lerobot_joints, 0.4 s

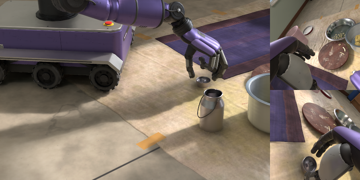R joints 25 10 -38 76 -13 -49 47, 714 -148 61, -1 0 -100, 100 0 -1, 75, tips 26 31 218, 41 133 219, 11 133 219, -17 70 116, -37 68 105. L joints 55 7 -58 98 5 -93 58, 774 -34 445, 0 0 -100, -100 0 0, 168, tips 26 18 216, 37 -182 218, 7 -183 219, -22 -184 213, -49 -181 180. Torso joints 155. Camera 676 -2007 1014, -13 86 -49, 99 14 -3
{"right_j1.pos": 25.1, "right_j2.pos": 9.8, "right_j3.pos": -38.3, "right_j4.pos": 76.0, "right_j5.pos": -13.2, "right_j6.pos": -48.9, "right_j7.pos": 46.8, "right_grip.pos": 45, "right_thumb_x.pos": 26.4, "right_thumb_y.pos": 31.3, "right_thumb_z.pos": 217.8, "right_index_x.pos": 41.1, "right_index_y.pos": 132.8, "right_index_z.pos": 219.3, "right_middle_x.pos": 11.5, "right_middle_y.pos": 132.6, "right_middle_z.pos": 218.9, "right_ring_x.pos": -17.0, "right_ring_y.pos": 70.3, "right_ring_z.pos": 115.7, "right_little_x.pos": -36.9, "right_little_y.pos": 68.3, "right_little_z.pos": 104.6, "left_j1.pos": 54.9, "left_j2.pos": 7.0, "left_j3.pos": -58.0, "left_j4.pos": 98.4, "left_j5.pos": 4.8, "left_j6.pos": -93.1, "left_j7.pos": 58.5, "left_grip.pos": 100, "left_thumb_x.pos": 26.3, "left_thumb_y.pos": 18.5, "left_thumb_z.pos": 216.2, "left_index_x.pos": 36.9, "left_index_y.pos": -182.3, "left_index_z.pos": 218.3, "left_middle_x.pos": 7.0, "left_middle_y.pos": -182.9, "left_middle_z.pos": 219.3, "left_ring_x.pos": -21.9, "left_ring_y.pos": -183.9, "left_ring_z.pos": 212.8, "left_little_x.pos": -49.0, "left_little_y.pos": -180.8, "left_little_z.pos": 180.0, "t1.pos": 155.1}

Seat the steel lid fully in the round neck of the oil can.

{"right_j1.pos": 25.0, "right_j2.pos": 8.8, "right_j3.pos": -37.9, "right_j4.pos": 72.4, "right_j5.pos": -15.2, "right_j6.pos": -45.5, "right_j7.pos": 48.3, "right_grip.pos": 45, "right_thumb_x.pos": 26.3, "right_thumb_y.pos": 30.9, "right_thumb_z.pos": 217.8, "right_index_x.pos": 41.1, "right_index_y.pos": 132.8, "right_index_z.pos": 219.3, "right_middle_x.pos": 11.5, "right_middle_y.pos": 132.6, "right_middle_z.pos": 218.9, "right_ring_x.pos": -17.1, "right_ring_y.pos": 70.3, "right_ring_z.pos": 115.9, "right_little_x.pos": -36.4, "right_little_y.pos": 68.1, "right_little_z.pos": 103.7, "left_j1.pos": 54.9, "left_j2.pos": 7.0, "left_j3.pos": -58.0, "left_j4.pos": 98.3, "left_j5.pos": 4.9, "left_j6.pos": -93.1, "left_j7.pos": 58.4, "left_grip.pos": 100, "left_thumb_x.pos": 26.3, "left_thumb_y.pos": 18.5, "left_thumb_z.pos": 216.2, "left_index_x.pos": 36.9, "left_index_y.pos": -182.3, "left_index_z.pos": 218.3, "left_middle_x.pos": 7.0, "left_middle_y.pos": -182.9, "left_middle_z.pos": 219.3, "left_ring_x.pos": -21.9, "left_ring_y.pos": -183.9, "left_ring_z.pos": 212.8, "left_little_x.pos": -49.0, "left_little_y.pos": -180.8, "left_little_z.pos": 180.0, "t1.pos": 155.2}
